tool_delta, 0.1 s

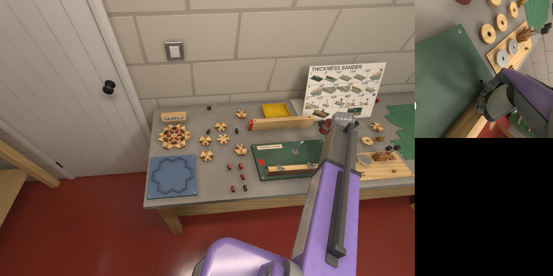R 549 784 447, -42 80 -43, 88 47 3, 0, tips 17 33 121, 17 63 122, 7 32 73, -8 28 68, -17 30 59. Base. Camera 831, 0 80 60, 100 0 0

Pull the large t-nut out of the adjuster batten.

R501498501464501516500t500499500i500500500m500500500r500500500l501500500 B500500500
